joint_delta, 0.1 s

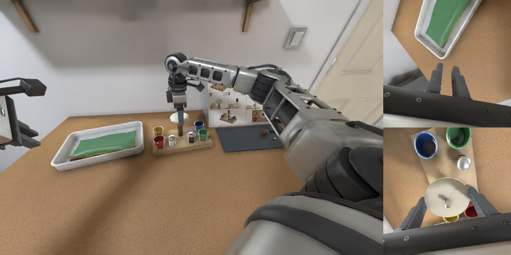R joints 91 46 -83 81 -91 97 -31, 517 -277 131, 1 1 -100, -91 41 0, 79. L joints 119 37 -107 104 -95 73 -21, 522 135 221, 50 0 -87, -87 0 -50, 18. Torso joints 345. Base. Head -35 38. Camera 110 -50 431, 64 -46 -61, -58 -81 0

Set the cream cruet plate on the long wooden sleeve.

R494501498502497493500495 B500500500
